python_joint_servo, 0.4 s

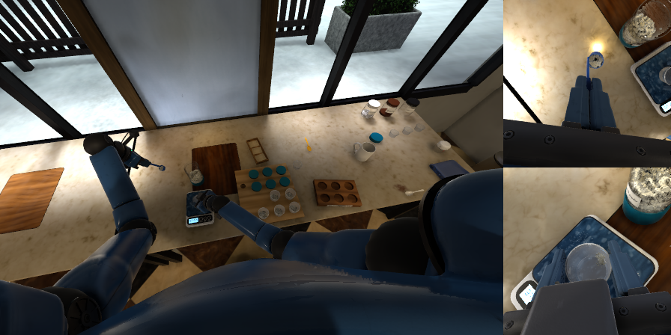R joints -41 14 60 16 -25 -20, 503 192 64, 49 59 -64, 77 -64 0, 51. L joints 21 29 85 16 -101 117, 623 362 259, 30 -17 -94, -71 -70 -10, 6. Torso joints 770. Base. Head -10 57. Camera 99 -12 922, 53 -10 -84, -18 -98 0
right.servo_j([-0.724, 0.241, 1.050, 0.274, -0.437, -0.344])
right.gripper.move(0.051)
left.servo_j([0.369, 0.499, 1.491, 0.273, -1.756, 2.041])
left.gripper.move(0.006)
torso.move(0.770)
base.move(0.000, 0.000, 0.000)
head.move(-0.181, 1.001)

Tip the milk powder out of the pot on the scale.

right.servo_j([-0.724, 0.242, 1.047, 0.275, -0.435, -0.345])
right.gripper.move(0.066)
left.gripper.move(0.000)
head.move(-0.181, 1.000)
